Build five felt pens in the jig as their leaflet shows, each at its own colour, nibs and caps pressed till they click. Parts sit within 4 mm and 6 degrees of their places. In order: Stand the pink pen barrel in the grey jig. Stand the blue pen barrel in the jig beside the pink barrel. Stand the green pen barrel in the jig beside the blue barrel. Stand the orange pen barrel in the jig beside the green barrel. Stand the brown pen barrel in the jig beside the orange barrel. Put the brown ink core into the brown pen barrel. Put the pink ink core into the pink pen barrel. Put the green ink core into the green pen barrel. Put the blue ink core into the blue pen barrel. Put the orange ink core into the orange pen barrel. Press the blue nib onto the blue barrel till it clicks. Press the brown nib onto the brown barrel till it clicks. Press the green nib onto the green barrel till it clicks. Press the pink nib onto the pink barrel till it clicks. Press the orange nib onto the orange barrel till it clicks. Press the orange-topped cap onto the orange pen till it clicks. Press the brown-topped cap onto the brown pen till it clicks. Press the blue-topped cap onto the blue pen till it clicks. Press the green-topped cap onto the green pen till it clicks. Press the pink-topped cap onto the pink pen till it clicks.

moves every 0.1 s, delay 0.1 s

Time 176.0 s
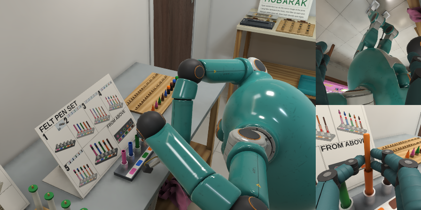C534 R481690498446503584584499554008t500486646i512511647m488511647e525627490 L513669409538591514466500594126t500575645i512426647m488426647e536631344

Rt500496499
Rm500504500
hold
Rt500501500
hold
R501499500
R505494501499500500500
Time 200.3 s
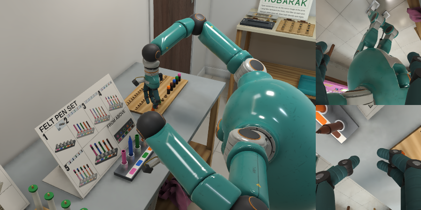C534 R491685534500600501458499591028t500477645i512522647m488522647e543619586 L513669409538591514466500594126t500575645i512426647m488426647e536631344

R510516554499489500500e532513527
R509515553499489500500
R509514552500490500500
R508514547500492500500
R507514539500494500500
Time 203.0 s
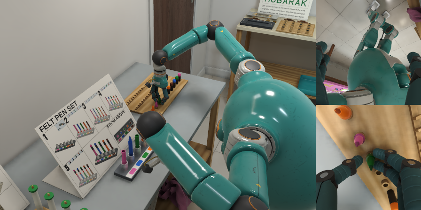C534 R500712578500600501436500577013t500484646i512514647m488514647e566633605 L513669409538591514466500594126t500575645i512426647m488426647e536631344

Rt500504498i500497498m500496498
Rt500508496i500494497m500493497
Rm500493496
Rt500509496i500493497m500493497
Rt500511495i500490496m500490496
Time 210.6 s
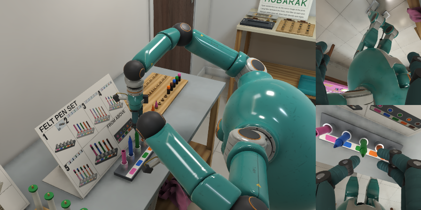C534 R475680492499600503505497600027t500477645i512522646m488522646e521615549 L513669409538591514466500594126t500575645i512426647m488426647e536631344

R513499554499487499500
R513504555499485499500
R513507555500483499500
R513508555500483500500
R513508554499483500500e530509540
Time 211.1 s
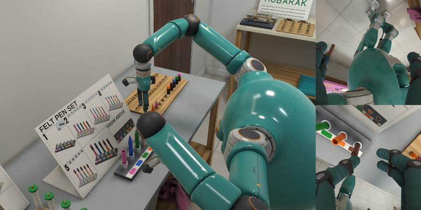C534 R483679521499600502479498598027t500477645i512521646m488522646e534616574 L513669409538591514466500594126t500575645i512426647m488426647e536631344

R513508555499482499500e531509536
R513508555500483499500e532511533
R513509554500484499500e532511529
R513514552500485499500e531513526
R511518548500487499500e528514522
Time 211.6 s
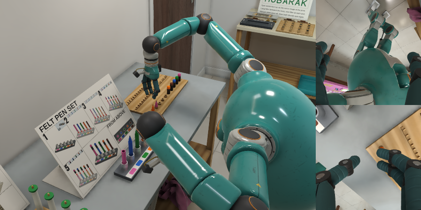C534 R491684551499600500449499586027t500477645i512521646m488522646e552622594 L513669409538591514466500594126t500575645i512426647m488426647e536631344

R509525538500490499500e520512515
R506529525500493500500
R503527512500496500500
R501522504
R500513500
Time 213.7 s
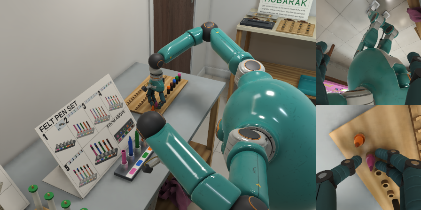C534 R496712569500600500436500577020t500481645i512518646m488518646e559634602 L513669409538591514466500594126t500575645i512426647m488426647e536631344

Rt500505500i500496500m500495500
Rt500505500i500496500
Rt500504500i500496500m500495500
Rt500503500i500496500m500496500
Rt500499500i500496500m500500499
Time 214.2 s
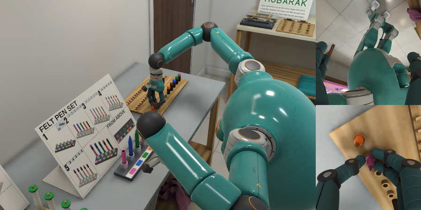C534 R496712569500600500436500577009t500487646i512513646m488513647e559634602 L513669409538591514466500594126t500575645i512426647m488426647e536631344

Rt500506498i500497499m500496498
Rt500511495i500494497m500492496
Rt500513494m500491497
Ri500493497m500490497
hold
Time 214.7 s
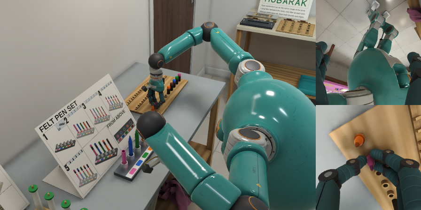C534 R496712569500600500436500577005t500490645i512511646m488512646e559634602 L513669409538591514466500594126t500575645i512426647m488426647e536631344

Rt500511495i500492497m500489496
hold
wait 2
R500494500
R500487500
R500479500
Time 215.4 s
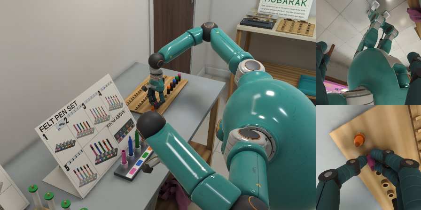C534 R496711569500600500436500577004t500490644i512511646m488512646e559634602 L513669409538591514466500594126t500575645i512426647m488426647e536631344

R499472498e503489498
R496465490500498500500e498484494
R493461478500495500500t500510496i500493497m500490496
R488465463501492500500
R485473451501490500500
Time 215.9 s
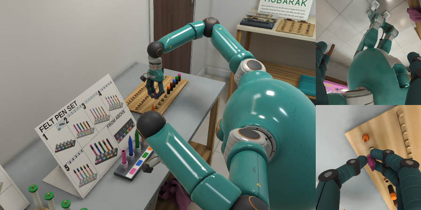C534 R494695564499600500433500575004t500490644i512511646m488512646e559627600 L513669409538591514466500594126t500575645i512426647m488426647e536631344

R483481444500489501500e464489472
R482486442500488501500e464489468
R482488441500486501500e463490463
R482488441500486501500
R482488441500486502500t500509496i500494498
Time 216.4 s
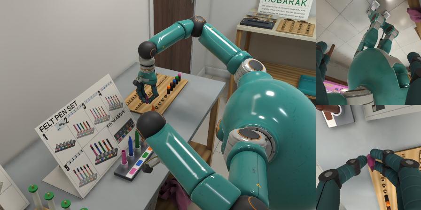C534 R484684534498600501419498558005t500490645i512511646m488512646e540621584 L513669409538591514466500594126t500575645i512426647m488426647e536631344

R482489441500485502500
R482488441500485502500e473495452
R482488441500485501500e476497449
R482488441500486502500e480498447
R482490442500487502500e483501445
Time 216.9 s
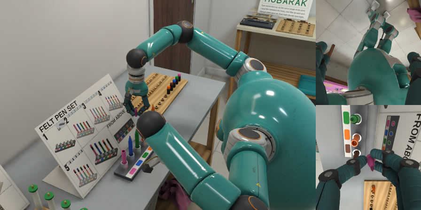C534 R474677502496600501406496533005t500490645i512511646m488512646e523619559 L513669409538591514466500594126t500575645i512426647m488426647e536631344

R481491441499488502500t500511495i500492497m500489496e487502441
R482497442499489501500t500513494i500491496m500488495
R485510452500491501500i500490496m500487495
R489519464500494502500
R494525481500497501500t500513494
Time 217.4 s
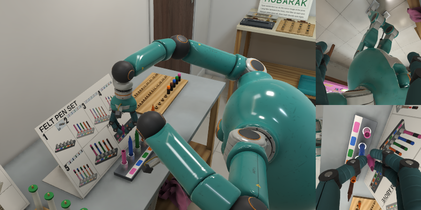C534 R464676471495600500401495512004t500490645i512511646m488512646e516623527 L513669409538591514466500594126t500575645i512426647m488426647e536631344

R497524494t500511495i500493497m500489495
R499514500t500509496i500494498m500491496
R500504500499500501500i500495498
hold
Rt500508497
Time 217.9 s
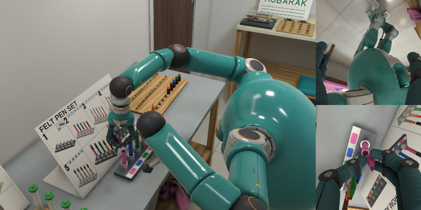C534 R462685466493600499401494509004t500490645i512511646m488512646e514628523 L513669409538591514466500594126t500575645i512426647m488426647e536631344

hold
R502503501500500499500
R504505501
R505505501501500498500
R504505501
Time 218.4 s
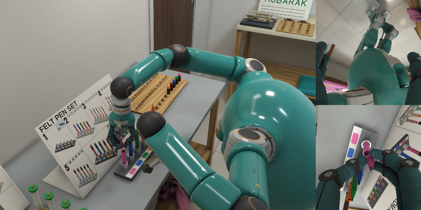C534 R463686466494600499401494509005t500489645i512511646m488512646e514628524 L513669409538591514466500594126t500575645i512426647m488426647e536631344

R503508500t500509496m500492497
R501510500
R500508500
R500505500t500511495i500493497m500490496
R500505500t500515493i500490496m500487495
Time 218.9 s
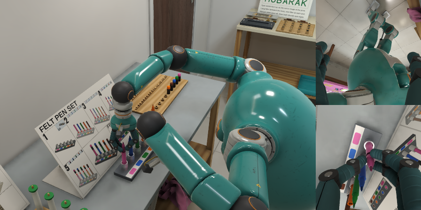C534 R464690466495600500401496509005t500489645i512511646m488512646e513630524 L513669409538591514466500594126t500575645i512426647m488426647e536631344

R500506500t500516492m500486494
R500507500i500489496
R500508500t500516492i500488495m500485493
R501511500500500499500t500518490i500486494m500483492
R501513500t500520489i500485493m500481491
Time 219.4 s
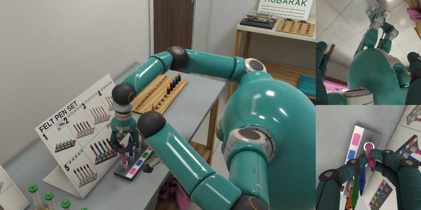C534 R464692466495600500401495509003t500491644i512510645m488511646e513631525 L513669409538591514466500594126t500575645i512426647m488426647e536631344

R500512500t500521488i500485493m500480491
Rt500521488m500481492
R500506500
R500501500
R500497500
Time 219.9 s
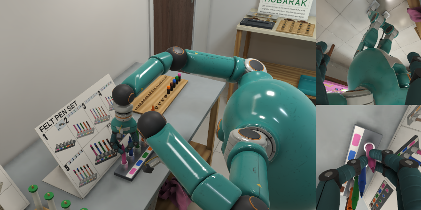C534 R464692466495600500401495509002t500492643i512509645m488512646e513631525 L513669409538591514466500594126t500575645i512426647m488426647e536631344

R500494500
R500494500t500519490i500486494m500482493
Rt500514494i500490496m500486495
hold
Rt500515493
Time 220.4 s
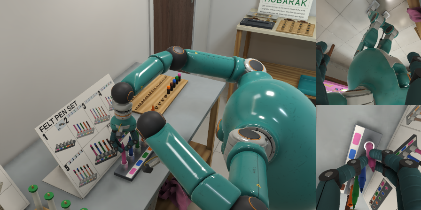C534 R464690466496600500400496509002t500491644i512510645m488512646e513631524 L513669409538591514466500594126t500575645i512426647m488426647e536631344

hold
R500502500
R500503500t500512495i500492497m500489496
Rt500504498i500497499m500496499
Rt500499500i500501500m500501500
Rt500498500i500502500m500502500
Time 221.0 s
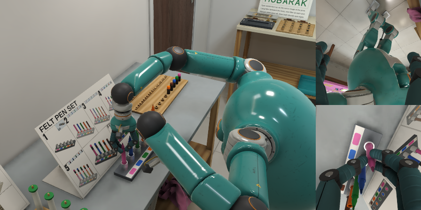C534 R464691466496600500400496509004t500491645i512510646m488512647e513631524 L513669409538591514466500594126t500575645i512426647m488426647e536631344

Rt500497500i500503500m500503500
Rt500496500i500504500m500504500
Rt500489500i500511500m500510500
Ri500511500
Ri500506501m500505500
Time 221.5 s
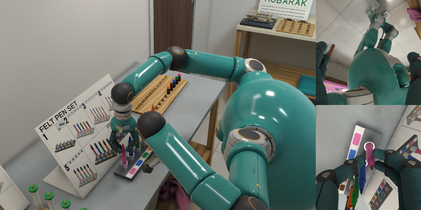C534 R464691466496600500400496509015t500485645i512516646m488518647e513631524 L513669409538591514466500594126t500575645i512426647m488426647e536631344

Rm500501500
R500499500m500499500
R500490500
R501479502i500499500
R503472511500502500500t500500501m500499500
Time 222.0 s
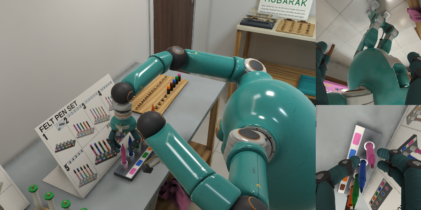C534 R464689466496600500400496509028t500477645i512522647m488522647e513630524 L513669409538591514466500594126t500575645i512426647m488426647e536631344

R505470522500504500500
R509477537500507500500e506480536
R513488550500509499500e509483550
R515497557500511499500
R516502558500513498500
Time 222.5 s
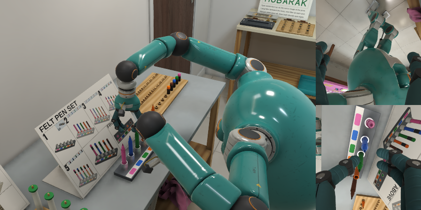C534 R468677482496600500402496519027t500477646i512521647m488522647e517621540 L513669409538591514466500594126t500575645i512426647m488426647e536631344

R515504556500514498500
R515505556501515498500
R515505557501515499500e525496546
R515504557500515499500
R515504556500516498500
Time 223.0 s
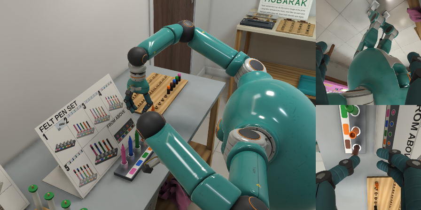C534 R477679513497600501410497544027t500477646i512521647m488522647e528619568 L513669409538591514466500594126t500575645i512426647m488426647e536631344

R515505556500515498500
R515506556500514499500
R515508556500514499500e534504533
R514514553500512499500
R513521548500510499500
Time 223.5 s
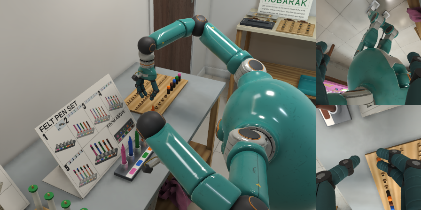C534 R486682544499600500426499568027t500477646i512521647m488522647e545621589 L513669409538591514466500594126t500575645i512426647m488426647e536631344

R509530535500508499500
R505534520500505500500
R502531508500503500500
R501524503e498506501
R501513500
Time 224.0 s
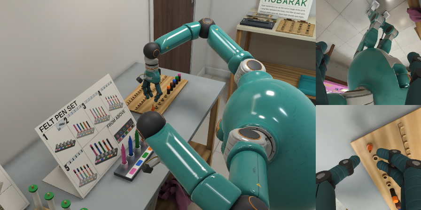C534 R491697560500600500436500577027t500477646i512521647m488522647e554629598 L513669409538591514466500594126t500575645i512426647m488426647e536631344

R500504499
hold
hold
R500507500
R501515501
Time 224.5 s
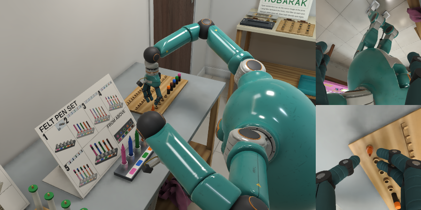C534 R491701560500600500436500577027t500477646i512521647m488522647e554629598 L513669409538591514466500594126t500575645i512426647m488426647e536631344

R502520501
R501521500
R500519500500499501500
R500514500
R500507500500500500500
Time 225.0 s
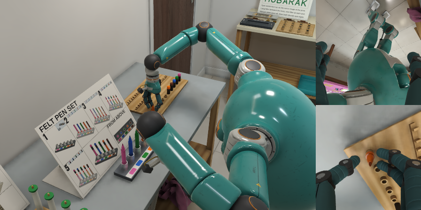C534 R491711561500600500435500576027t500477646i512521647m488522647e552633599 L513669409538591514466500594126t500575645i512426647m488426647e536631344

hold
hold
Rt500505500i500495500m500496500
Rt500506500m500495500
Rt500506500i500494500m500495500
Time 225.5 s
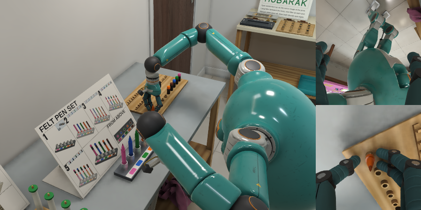C534 R491712561500600500435500576023t500480646i512519647m488520647e552634599 L513669409538591514466500594126t500575645i512426647m488426647e536631344

Rt500506500i500494500m500495500
Rt500506500i500494500m500495500
Rt500505500i500494500m500495500
Rm500495500
Rt500507497i500495498m500495498
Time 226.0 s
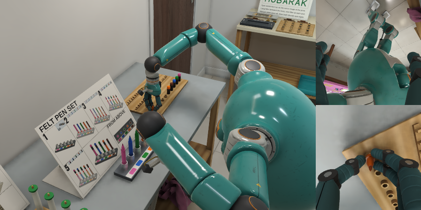C534 R491712561500600500435500576008t500487646i512512647m488513647e552634599 L513669409538591514466500594126t500575645i512426647m488426647e536631344

Rt500513494i500491496m500491496
hold
Rm500493497
Rt500510496
Rm500494498
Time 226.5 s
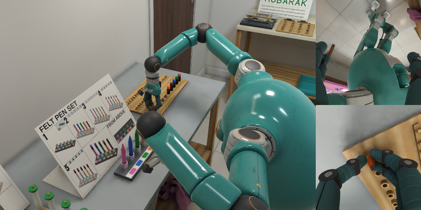C534 R491712561500600500435500576004t500489645i512510647m488511646e552634599 L513669409538591514466500594126t500575645i512426647m488426647e536631344

hold
hold
R500494500
R500487500t500509496
R500480499
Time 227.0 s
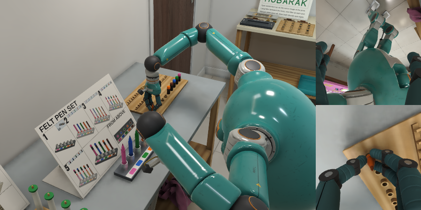C534 R491711561500600500435500576005t500489645i512510647m488512646e552634599 L513669409538591514466500594126t500575645i512426647m488426647e536631344

R500474497i500493497e503486497
R498468489501502500500e498483493
R496465478501504500500
R494466464500507501500
R492470454500509501500
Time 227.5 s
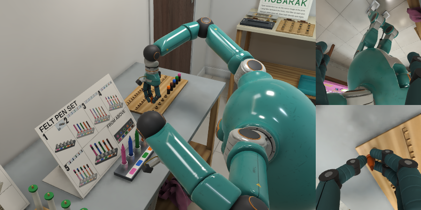C534 R490694553499600500439499579005t500489645i512511647m488512646e552627596 L513669409538591514466500594126t500575645i512426647m488426647e536631344

R491473448501510501500
R491477446501511501500e472482466
R491479446501512501500e473481462
R491479446501512501500e474484460
R491481445500511501500e476486458
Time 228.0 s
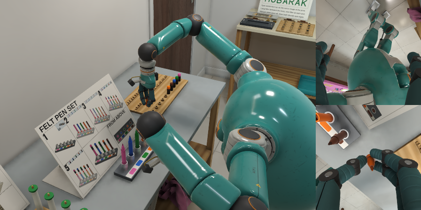C534 R485681525497600503457497590005t500489645i512511647m488512646e538618580 L513669409538591514466500594126t500575645i512426647m488426647e536631344

R491488447500509501500e478489457
R492501455500507501500
R494514466500505501500
R497522482500503501500
R499521495
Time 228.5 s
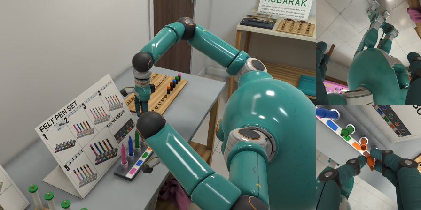C534 R480680501496600504470495595005t500489645i512511647m488512646e526614560 L513669409538591514466500594126t500575645i512426647m488426647e536631344

R500513500499500500500
hold
hold
hold
R501502498
R501504497
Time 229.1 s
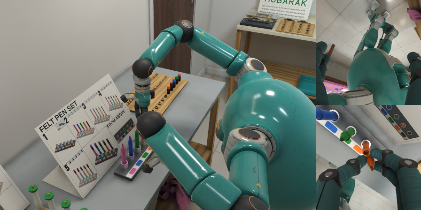C534 R480685500496600503470496595005t500489645i512511647m488512646e524617559 L513669409538591514466500594126t500575645i512426647m488426647e536631344

R501505496501500500500
R501505496
R500506497
R500508499
R500507500
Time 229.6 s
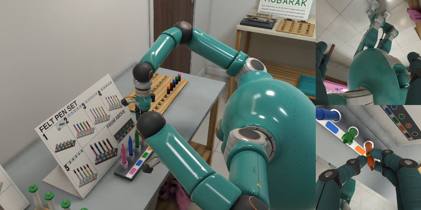C534 R480688498496600504470495595005t500489645i512511647m488512646e523618558 L513669409538591514466500594126t500575645i512426647m488426647e536631344

R500506500t500511496i500490496m500491497
R500505500t500518491i500484493m500486494
R500505500t500523487i500480490m500481491
R500506500t500523487
R500508500m500481491
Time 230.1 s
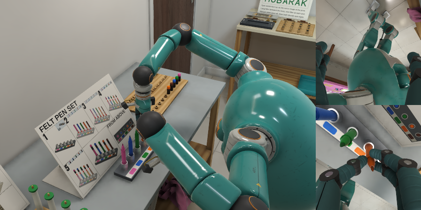C534 R480691498496600504470495595003t500491645i512509646m488511646e522619558 L513669409538591514466500594126t500575645i512426647m488426647e536631344

R501510500
R500512501500500499500
R500512501
R500510501
R500505501
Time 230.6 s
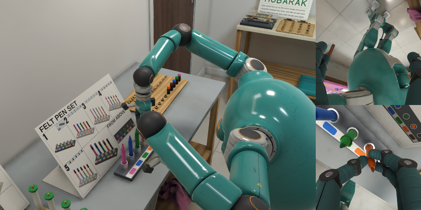C534 R480692498496600504470495595001t500491644i512508645m488512646e522620558 L513669409538591514466500594126t500575645i512426647m488426647e536630344

R500500501e501497499
R500496501
R500493501
R500494500
hold
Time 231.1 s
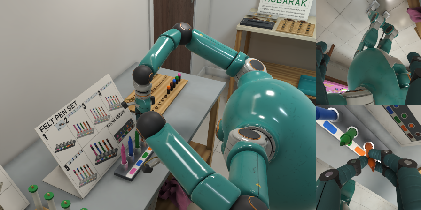C534 R481690499497600504470495595002t500491644i512509645m488512646e522619557 L513669409538591514466500594126t500575645i512426647m488426647e536631344

hold
R499501500
R500503500t500517491i500487494m500485494
R500503500t500506497i500495498m500495498
Rt500499500i500501500m500501500
Rt500498500i500502500m500502500
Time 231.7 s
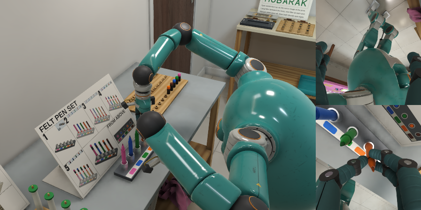C534 R480691498497600504470495595003t500491644i512509646m488512646e522619557 L513669409538591514466500594126t500575645i512426647m488426647e536631344

Rt500497500i500503500m500503500
Rt500496500i500504500m500504500
Rt500489500i500511500m500510500
Rt500490501i500512500m500510500
Ri500508500m500505500
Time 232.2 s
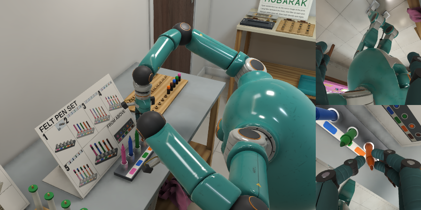C534 R480691498497600504470495595014t500485645i512515646m488517646e522619557 L513669409538591514466500594126t500575645i512426647m488426647e536631344

hold
hold
Rm500499500
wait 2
R500489500
R501478502t500499500
R503471512500498500500
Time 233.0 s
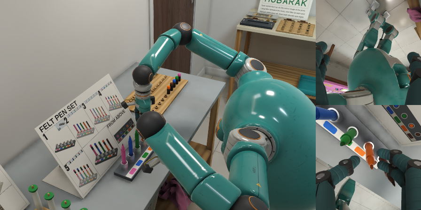C534 R480689498497600504470495595028t500477646i512522646m488522646e523618557 L513669409538591514466500594126t500575645i512426647m488426647e536631344

R507472525500496500500
R512482541500493500500e523492535
R515495553500491499500e528498544
R517504557499489499500
R517508557499488499500
